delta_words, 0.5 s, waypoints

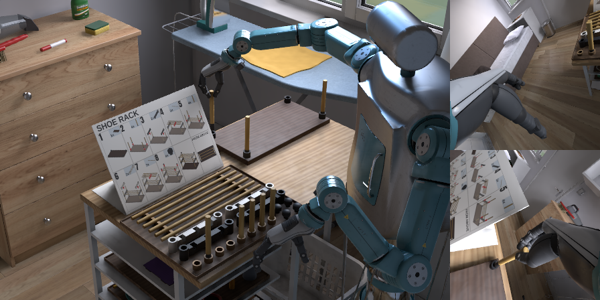R -45 1158 2280, -1 100 1, -99 -1 10, 7, tips 16 36 124, 24 56 126, 6 59 125. L 137 1128 1335, 0 100 0, 98 0 17, 96, tips 15 12 123, 21 -106 124, 4 -106 125. Base. Camera 1362, 0 52 85, 100 0 0

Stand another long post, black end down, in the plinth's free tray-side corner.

R down 14 tipaway 1 tipleft 1 close 7t500510497i499496498m500495497 L right 0 B500500500
